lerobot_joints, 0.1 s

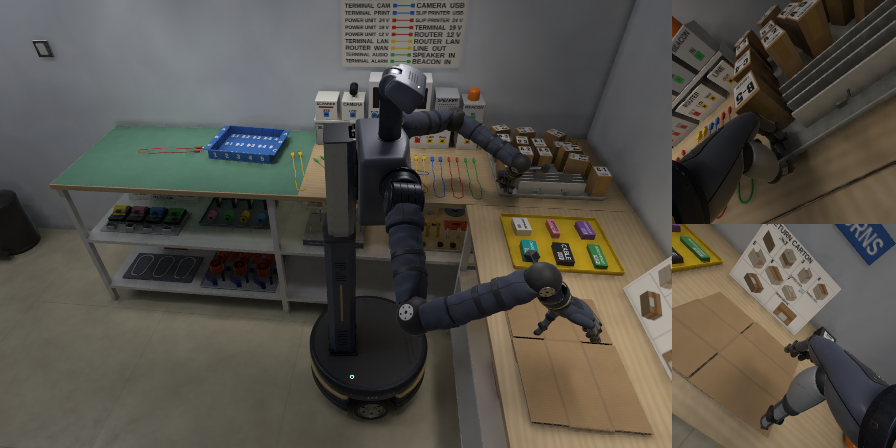R joints -8 65 45 100 72 -91 -8, 415 -576 215, 0 0 -100, 100 0 0, 96, tips 15 -12 123, 21 106 124, 4 106 125, -13 107 122, -28 104 102. L joints 81 33 -100 79 58 -99 132, 597 281 28, 0 0 -100, -13 -99 0, 15, tips 14 -32 125, 24 -61 125, 6 -62 125, -10 -40 66, -21 -39 60. Torso joints 677. Base. Camera -114 -1239 1091, -1 78 -62, 100 -1 -3
{"right_j1.pos": -7.8, "right_j2.pos": 64.6, "right_j3.pos": 45.3, "right_j4.pos": 100.3, "right_j5.pos": 72.2, "right_j6.pos": -90.9, "right_j7.pos": -7.9, "right_grip.pos": 100, "right_thumb_x.pos": 14.9, "right_thumb_y.pos": -12.0, "right_thumb_z.pos": 123.1, "right_index_x.pos": 21.1, "right_index_y.pos": 105.6, "right_index_z.pos": 124.2, "right_middle_x.pos": 3.9, "right_middle_y.pos": 106.2, "right_middle_z.pos": 125.3, "right_ring_x.pos": -12.6, "right_ring_y.pos": 106.7, "right_ring_z.pos": 121.6, "right_little_x.pos": -28.2, "right_little_y.pos": 104.4, "right_little_z.pos": 102.2, "left_j1.pos": 81.3, "left_j2.pos": 32.8, "left_j3.pos": -100.3, "left_j4.pos": 79.5, "left_j5.pos": 57.7, "left_j6.pos": -98.9, "left_j7.pos": 132.3, "left_grip.pos": 16, "left_thumb_x.pos": 14.5, "left_thumb_y.pos": -31.6, "left_thumb_z.pos": 124.6, "left_index_x.pos": 23.7, "left_index_y.pos": -61.4, "left_index_z.pos": 125.5, "left_middle_x.pos": 6.2, "left_middle_y.pos": -61.8, "left_middle_z.pos": 125.2, "left_ring_x.pos": -9.9, "left_ring_y.pos": -40.0, "left_ring_z.pos": 65.8, "left_little_x.pos": -21.3, "left_little_y.pos": -39.1, "left_little_z.pos": 59.5, "t1.pos": 677.3, "forward.pos": 0.0, "left.pos": 0.0, "turn_left.pos": 0.0}

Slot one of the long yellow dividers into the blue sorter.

{"right_j1.pos": -7.8, "right_j2.pos": 64.6, "right_j3.pos": 45.3, "right_j4.pos": 100.4, "right_j5.pos": 72.2, "right_j6.pos": -90.9, "right_j7.pos": -7.9, "right_grip.pos": 100, "right_thumb_x.pos": 14.9, "right_thumb_y.pos": -11.9, "right_thumb_z.pos": 123.1, "right_index_x.pos": 21.1, "right_index_y.pos": 105.6, "right_index_z.pos": 124.2, "right_middle_x.pos": 3.9, "right_middle_y.pos": 106.2, "right_middle_z.pos": 125.3, "right_ring_x.pos": -12.6, "right_ring_y.pos": 106.7, "right_ring_z.pos": 121.6, "right_little_x.pos": -28.2, "right_little_y.pos": 104.3, "right_little_z.pos": 102.2, "left_j1.pos": 80.4, "left_j2.pos": 32.5, "left_j3.pos": -100.4, "left_j4.pos": 78.9, "left_j5.pos": 57.1, "left_j6.pos": -98.0, "left_j7.pos": 132.5, "left_grip.pos": 16, "left_thumb_x.pos": 14.6, "left_thumb_y.pos": -31.5, "left_thumb_z.pos": 124.6, "left_index_x.pos": 23.7, "left_index_y.pos": -60.7, "left_index_z.pos": 125.5, "left_middle_x.pos": 6.2, "left_middle_y.pos": -62.3, "left_middle_z.pos": 125.2, "left_ring_x.pos": -10.0, "left_ring_y.pos": -40.1, "left_ring_z.pos": 65.5, "left_little_x.pos": -20.6, "left_little_y.pos": -39.2, "left_little_z.pos": 59.5, "t1.pos": 677.3, "forward.pos": 0.0, "left.pos": 0.0, "turn_left.pos": 0.0}
